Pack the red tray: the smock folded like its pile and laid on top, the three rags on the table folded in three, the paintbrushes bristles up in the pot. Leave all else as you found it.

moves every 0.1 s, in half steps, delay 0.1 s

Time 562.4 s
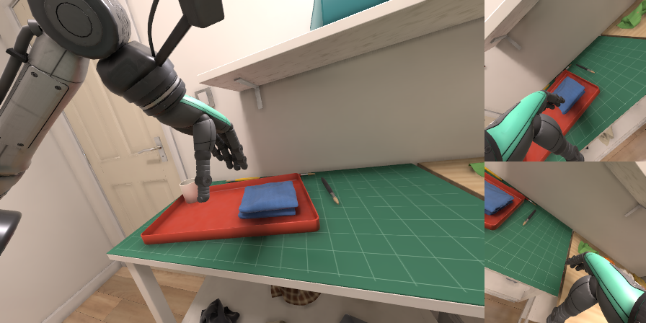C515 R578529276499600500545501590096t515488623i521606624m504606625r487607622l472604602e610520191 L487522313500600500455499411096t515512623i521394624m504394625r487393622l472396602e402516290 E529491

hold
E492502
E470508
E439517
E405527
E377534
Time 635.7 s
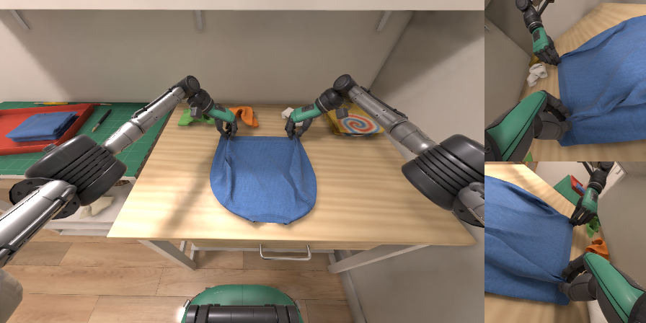C549 R551605372500600500402500520000t516543624i522559625m504556626r487550622l473552609e584551289 L484604372500600500402500479000t516456624i522441625m504445626r487449621l472447610e431555292 E500538

R500508500 L498504500
R498516500 L500510500
R498520498 L502510500
R498516498 L502508498
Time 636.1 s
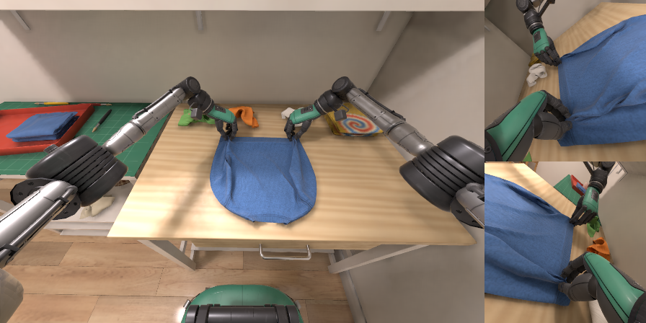C549 R550607372500600500402501520000t516543624i522559625m504556626r487550622l473552609e583552288 L484606372500600500402500479000t516456624i522441625m504445626r487449621l472447610e432555292 E500538

R500510500
L500504498
hold
L500500500
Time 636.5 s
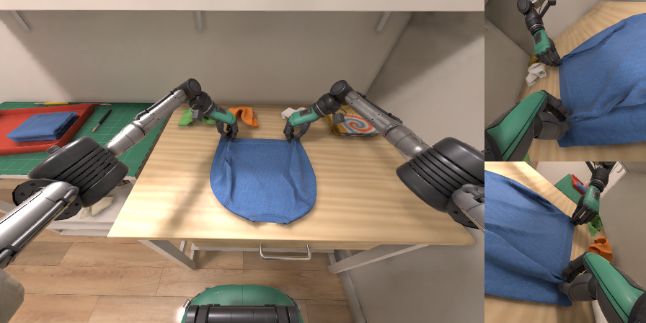C549 R550609372500600500402500520000t516543624i522559625m504556626r487550622l473552609e583553289 L485607372500600500402500479000t516456624i522441625m504445626r487449621l472447610e432555292 E500538

hold
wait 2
Rt502520490i499490496m500494496r500506501l498505501
Rt500496498i499504499m500508499r500514501l497515501
Rt500479500i499516500m500513499r499525501l499520500
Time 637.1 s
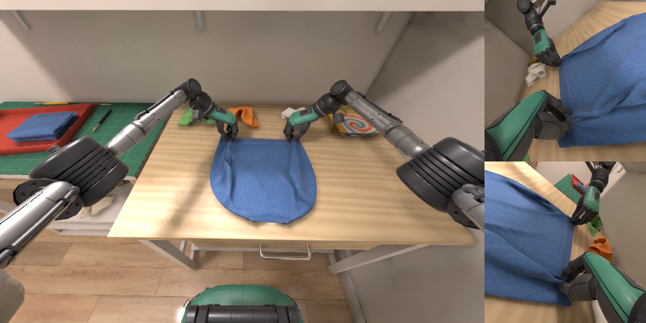C549 R550609372500600500402500520001t515543623i521560625m504559626r487556622l471558610e583553289 L485606372500600500402500479000t516456624i522441625m504445626r487449621l472447610e432555292 E500538

Rt499473501i500517501m500518500r501517499l501516499
Rt499477501i500514501m500514500l501510499
Rt500490500i500505500m500507500r501505499l501508499
hold
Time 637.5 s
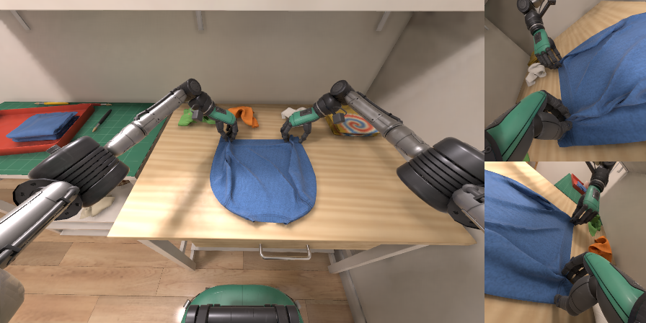C549 R551609372501600500402501521044t515518624i521577626m504576625r488573622l472574610e583553289 L484606372500600500402500479000t516457624i522441625m504445626r487449621l472447610e432555292 E500538

Ri500499500
Rt500501500
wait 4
R500498498
hold
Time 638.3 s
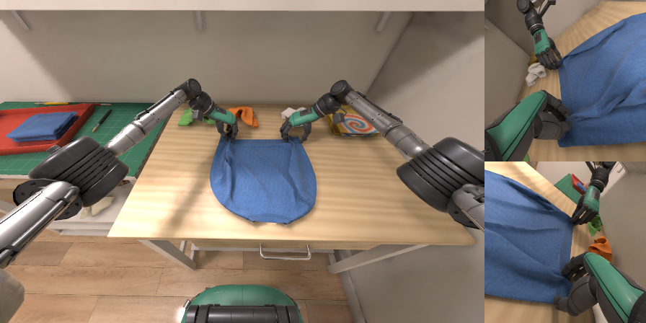C549 R550609372501600500402501520044t515518624i521576626m504576625r488576622l472578609e583553289 L485606372500600500402500479000t516457624i522441625m504445626r487449621l472447610e432555292 E500538

hold
hold
R498476496
R496454492
R491444486
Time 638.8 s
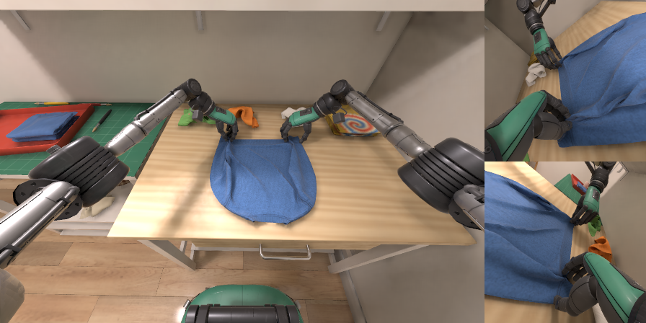C549 R550607371501600500402501521044t515518624i521576626m504576625r488576622l472578609e584552288 L485607372500600500402500479000t516457624i522441625m504445626r487449621l472447610e432555292 E500538

R483450479t500501500i500498500r500498500l500498500
R466460468500498500500i500499500m500499500r500499500l500499500
R450468458i500499500
R439472451500498502500m500498500
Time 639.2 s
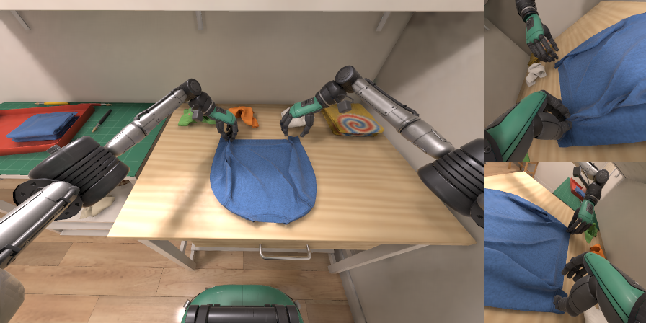C549 R545596366501600500402501520042t515518624i521575626m504576625r488575622l472577609e592552284 L485606372500600500402500479000t516457624i522441625m504445626r487449621l472447610e432555292 E500538

R433472447500498502500t500502500i500499500m500498500r500499500l500499500e527500481
R431476445t500504500i500496500m500499500e521496485
R431476443500496502500t500502500i500498500m500499500r500498500l500498500
R429480446t500503500i500498500m500498500
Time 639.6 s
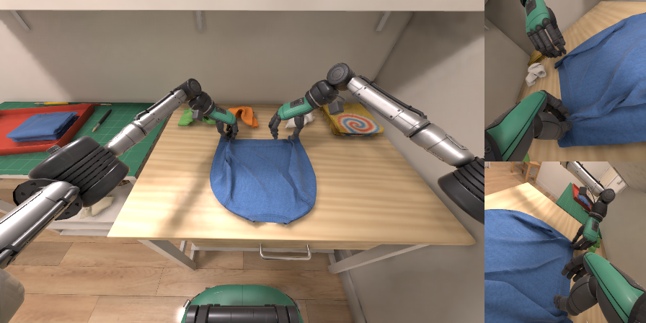C549 R532591354501600501402500519038t515521624i521573626m504574625r488575622l472577609e597552281 L485607372500600500402500479000t516457624i522441625m504445626r487449621l472447610e432555292 E500538

R429482448498496500500t500499500m500499500
R427490450498496500500t499500500m500499500
R425498450500494500500r500499500l500499500
R423504452500492502500t500501500m500499500
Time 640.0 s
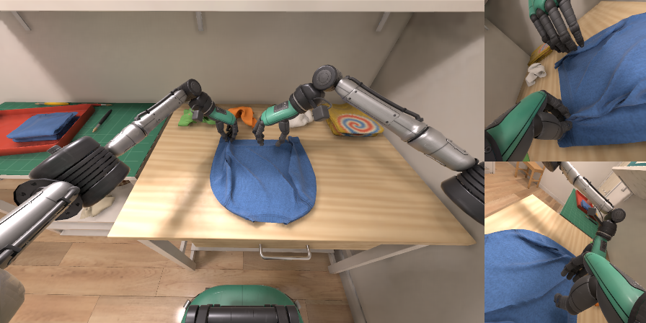C549 R517588343500600501401500516036t515521624i521572626m504573625r488573622l472575609e596553281 L485607372500600500402500479000t516457624i522441625m504445626r487449621l472447610e432555292 E500538

R423506452500492502500t500501500i500499500r500499500l500498500e483506513
R423506452500492500500m500499500
R424506454500492500500t500502500m500499500r500499500
R422506454500492500500t500504499i500497499
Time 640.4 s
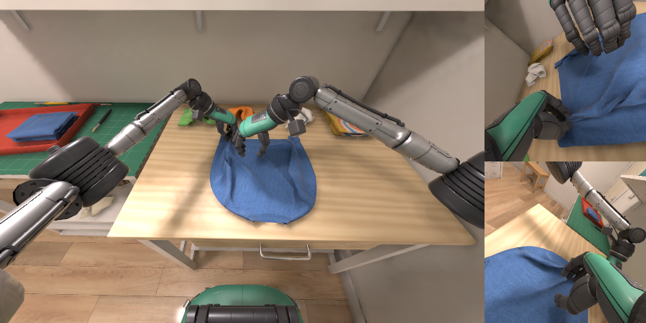C549 R504589333500600501401500511035t515522624i521571626m504572625r488572622l472574609e593554283 L485606372500600500402500479000t516457624i522441625m504445626r487449621l472447610e432555292 E500538

R421508452498492500500t500502500i500499500m500499500r500498500l501499500
R428512454500492500500m500499500
R434516459500494502500l500499500
R446524465
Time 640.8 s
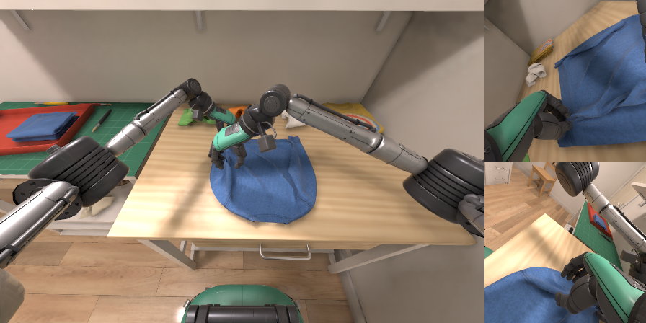C549 R488590322501600501400501505031t515524624i521570626m504571625r488570622l473573609e586556286 L485606372500600500402500479000t516457624i522441625m504445626r487449621l472447610e432555292 E500538

R459532472e480510505
R469540478
R473540483
R483528489
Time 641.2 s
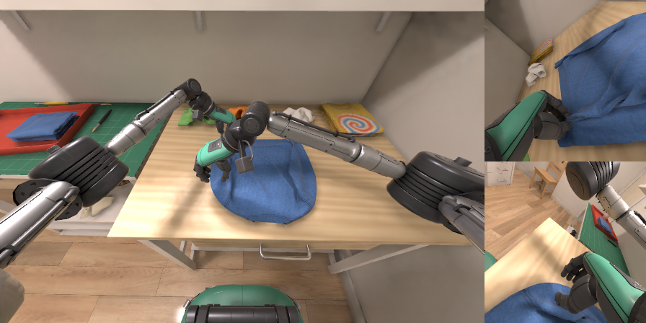C549 R478598315500600500400500504031t515524624i521570626m504570625r488570622l472572609e580560287 L485606372500600500402500479000t516457624i522441625m504445626r487449621l472447610e432555292 E500538

hold
hold
hold
hold
R502514502
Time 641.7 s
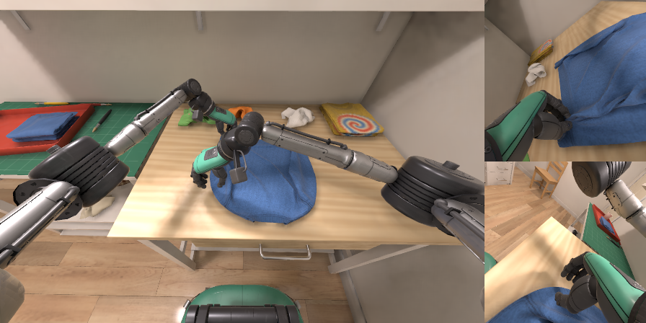C549 R477601314500600500400500504031t515524624i521570626m504570625r488570622l472572609e580561287 L485606372500600500402500479000t516457624i522441625m504445626r487449621l472447610e432555292 E500538

R504526502500498498500
R506532502
R504530502
R504524502
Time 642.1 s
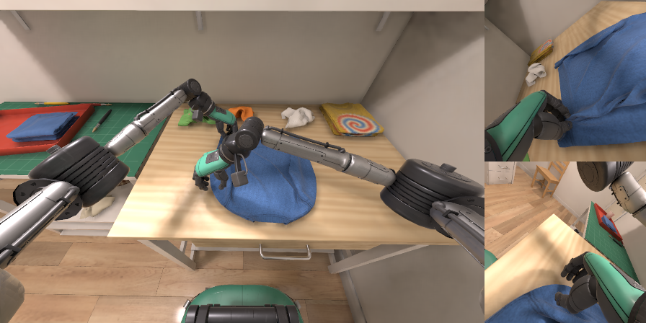C549 R478606315501600500400501503031t515524624i521570626m504570625r488570622l472572609e580563286 L485607372500600500402500479000t516457624i522441625m504445626r487449621l472447610e432555292 E500538

R502518500
R500514500
R500514500
hold
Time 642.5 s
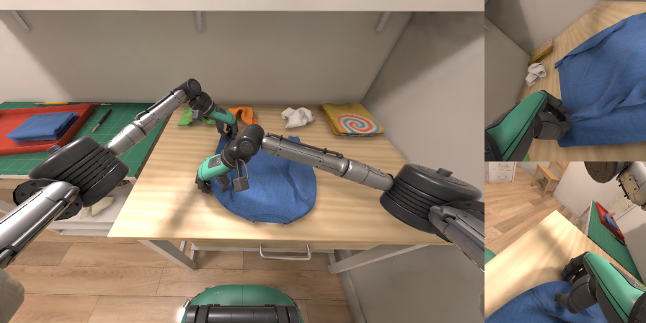C549 R478610315501600500400501503031t515524624i521570626m504570625r488570622l472572609e580564285 L485606372500600500402500479000t516457624i522441625m504445626r487449621l472447610e432555292 E500538

hold
R500506500
hold
Rt500502500i500496500m500497500r500497500l500497500
Rt500504500i500494500m500495500r500495500l500495500
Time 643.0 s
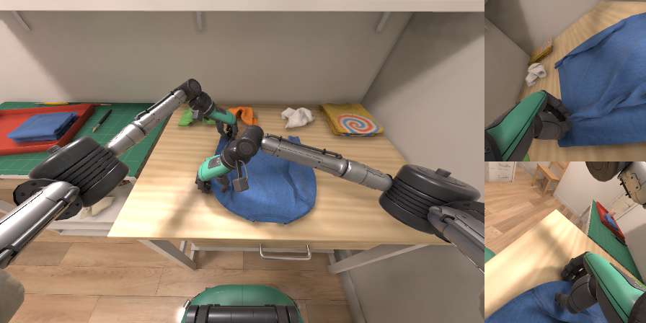C549 R478610315501600501400501503031t515524624i521569626m504570625r488569622l472572609e579564285 L485607372500600500402500479000t516457624i522441625m504445626r487449621l472447610e432555292 E500538

Ri500494500m500495500l500495500
Rt500505500i500494500m500495500r500495500l500495500
Rt500505500i500494500m500495500r500495500l500495500
Rt500505500i500494500m500495500r500495500l501495500
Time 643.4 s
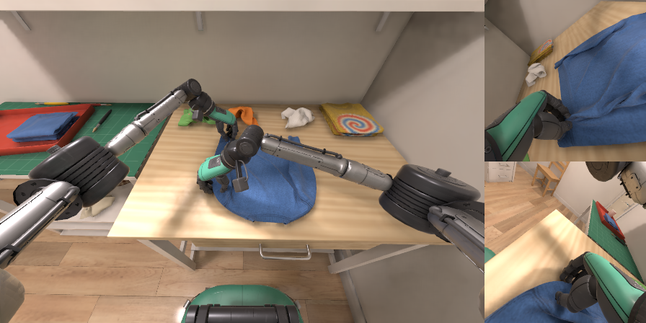C549 R478610315501600501400501503021t515526625i521561626m504563625r488563622l472565609e579564285 L485606372500600500402500479000t516457624i522441625m504445626r487449621l472447610e432555292 E500538

Rt500506500i500493500m500495500r500495500l501495500
Rt500506500i500493500m500495500r500495500l500495500
Rt500507500i500493500m500495500r500495500l500495500
Rt501507500i500493499m500495500r500495500l500495500
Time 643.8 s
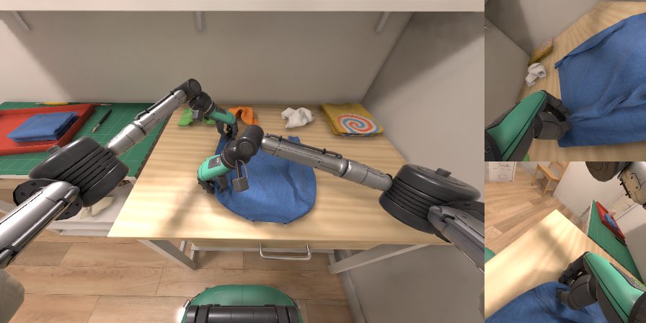C549 R478610315501600501400501503010t514530625i521553626m504557626r488557622l472558609e579564285 L485606372500600500402500479000t516457624i522441625m504445626r487449621l472447610e432555292 E500538

Rt501503499i500493498m500494500r500495500l500495500
Rm500494500r500495500l500495500
Rm500494499r500495500l500495500
Rt501503499m500499499r500495500l500495500
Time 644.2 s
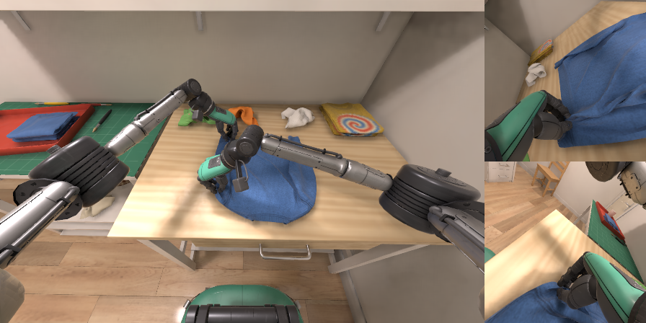C549 R478610315501600501400501503001t514532624i521546624m504550626r488551622l472552609e580564285 L485606372500600500402500479000t516457624i522441625m504445626r487449621l472447610e432555292 E500538

Rt502515496i499495498m500498498
Rt503526491i499489495m500496497
Rt504533486i498485492m501493496
hold
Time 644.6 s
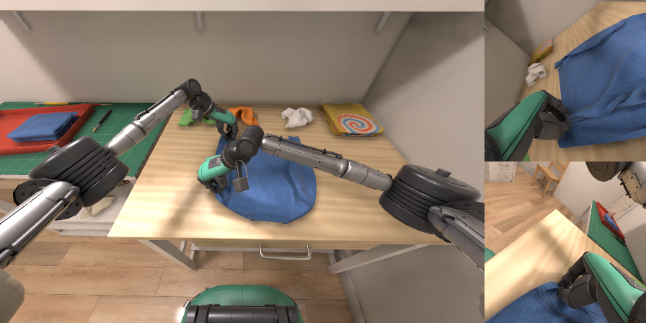C549 R478610315501600501400501503000t514534624i518547624m504548623r488547622l472549609e579564285 L485606372500600500402500479000t516457624i522441625m504445626r487449621l472447610e432555292 E500538

hold
hold
hold
R508490498498500506500 L504494500502500502500
R514476497499500512500 L508488498504500506500
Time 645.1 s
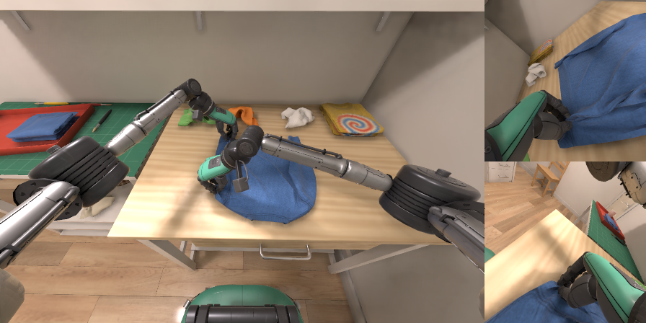C549 R478610315500600500400500503000t514537623i521547624m505548624r488547622l472549609e580565285 L485606372500600500402500479000t516457624i522441625m504445626r487449621l472447610e432555292 E500538

R518464497501500514500 L512484497506500508500
R520462497503500514500 L512486497506500508500
R520466497501500514500 L512486497504500508500
R522470497501500514500 L514488497504500508500
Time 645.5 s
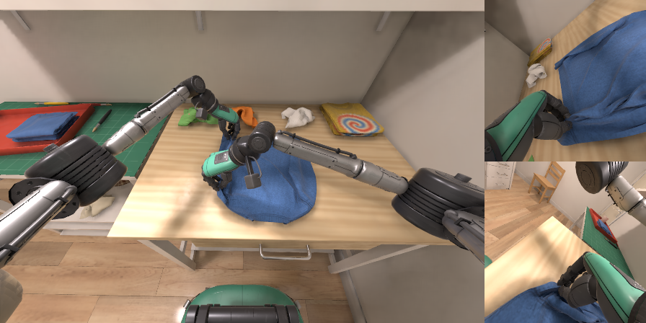C549 R481604315492600501400492503000t514537623i521546624m505549624r488547622l472549609e586564282 L486604372495600504402496479000t516457624i522441625m504445626r487449621l472447610e431555292 E500538

R528474499501500514500 L518488499504500508500
R534478496501500516500 L520490499504498508500
R536482496501500516500 L522490497504498508500
R538484496501500516500 L522494497504498508500
